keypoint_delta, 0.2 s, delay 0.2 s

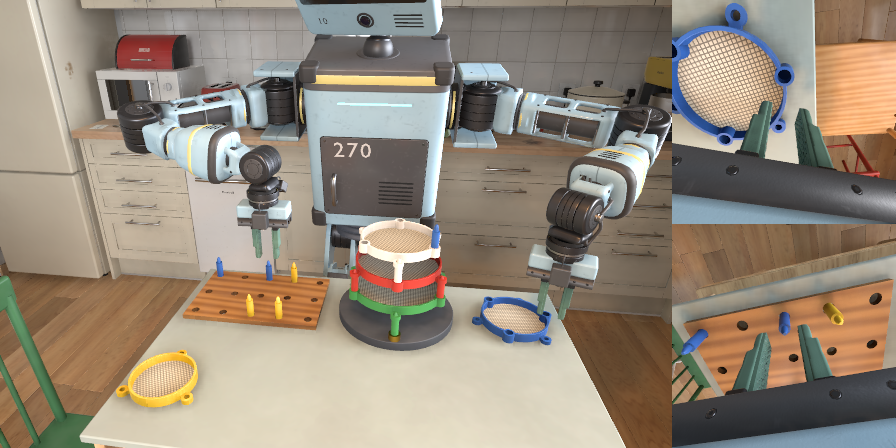R -157 483 905, 1 100 0, 99 -1 -12, 30. L 419 513 724, 0 100 0, 88 0 -47, 26. Base. Camera 673, 0 41 91, 100 0 0

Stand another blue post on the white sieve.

R502536499498499500498500499 L500500500 B500500500
